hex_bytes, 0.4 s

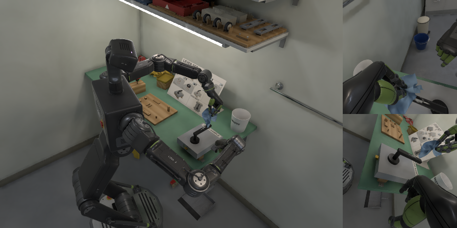R 293 1026 928, 1 100 0, -25 0 97, 40, tips 15 9 125, 15 85 125, 6 44 74, -10 40 66, -21 39 59. L 271 920 1152, -21 94 -28, -97 -18 15, 0, tips 15 -37 125, 24 -48 125, 4 -46 125, -10 -43 56, -22 -42 51. Base. Camera 1147, 2 63 78, 100 -4 0

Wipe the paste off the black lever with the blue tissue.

8037FC7FF80080080093B8008008008008008008008008008008008008008008009219568937EE4E672BFFF800800800800800800800800800800800800800800800800800800
